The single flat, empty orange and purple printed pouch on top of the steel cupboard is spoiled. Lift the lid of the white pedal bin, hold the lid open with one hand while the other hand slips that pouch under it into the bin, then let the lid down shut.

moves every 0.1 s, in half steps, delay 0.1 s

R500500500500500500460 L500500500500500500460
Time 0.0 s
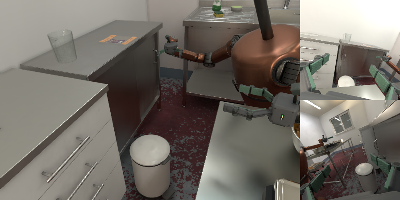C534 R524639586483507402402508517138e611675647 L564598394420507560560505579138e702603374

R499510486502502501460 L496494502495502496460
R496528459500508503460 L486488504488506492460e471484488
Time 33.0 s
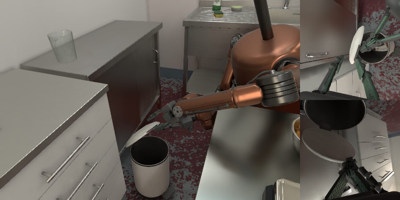C534 R504698468405523478525513404000e615704552 L497676459437570534552570452048e598587389

R548592449502488483500 L532424475505490491500
R544606450502486480500e518502495 L525434477505490491500
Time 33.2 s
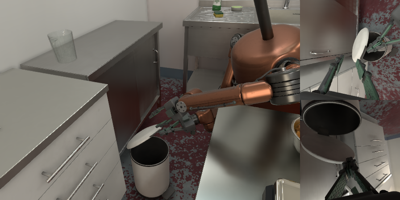C534 R508706463407527476528513405000e617705551 L500669456437571533555570455048e603585386

R540616455503486481500e511502499 L520442480505490491500
R533620462503486481500e504502501 L515456486
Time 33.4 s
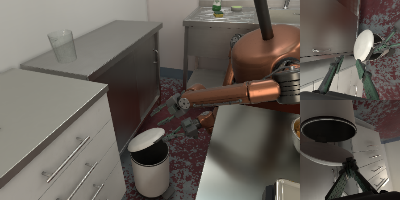C534 R511715459409532472533512406000e618705550 L502664455438572532558569457048e606583384

R529624467503486481500e501500498 L509474492
R524618470503488481500e498498496
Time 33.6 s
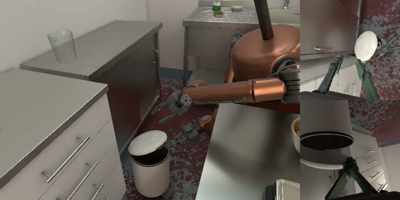C534 R514725456412537469537511408000e618705550 L503661454439572532560569459048e608583383

R522608474503488484500
R517594480503490487500
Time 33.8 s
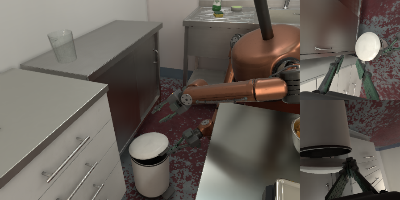C534 R516735454415541467540510409000e618705550 L503661454439572532560569459048e608583383

R513580485503492487500
R508564491502494491500
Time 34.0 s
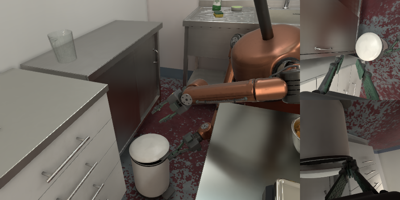C534 R517742453417544466543509410000e618704549 L503661454439572532560569459048e608583383

R505548494501496493500
R510532501
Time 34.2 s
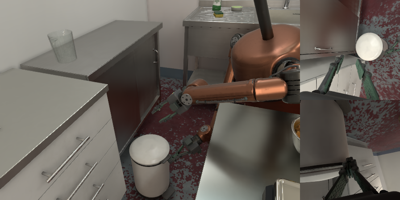C534 R517747452418546465544509411000e617704549 L503661454439572532560569459048e608583383

R521516503
R537508509
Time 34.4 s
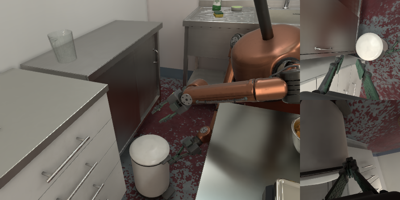C534 R519749452419547464544509411000e618704549 L503661454439572532560569459048e608583383

R550502512
R558500513
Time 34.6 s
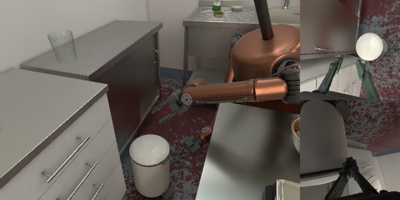C534 R522749453419547464544508411000e621705550 L503661454439572532560569459048e608583383

R559500515
R549498511
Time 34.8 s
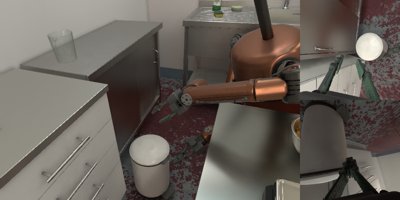C534 R527749454419547464544508411000e625707552 L503661454439572532560569459048e608583383

R532498506
hold
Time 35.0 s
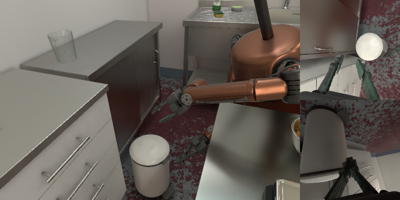C534 R531749455419547464545508411000e628707553 L503661454439572532560569459048e608583383

hold
hold
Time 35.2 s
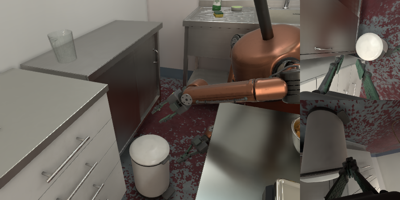C534 R531749455419547464544508411000e628708554 L503661454439572532560569459048e608583383

hold
hold
R499500502
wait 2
R522482511500500500540e514506518 L500498500500500500528
R544464520500500500540e536512529
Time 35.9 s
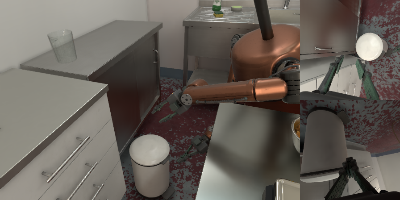C534 R531749455419547464544509411000e628708554 L503661454439572532560569459048e608583383

R558444525500500500540
R557434523500500500540
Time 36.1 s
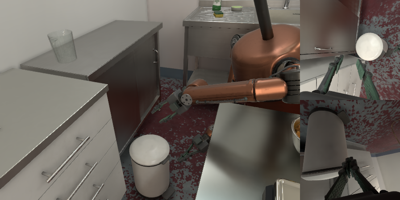C534 R535746457419547464545508411007e632709557 L503661454439572532560569459058e608583383

R545432521502500501540
R538432517502500501540
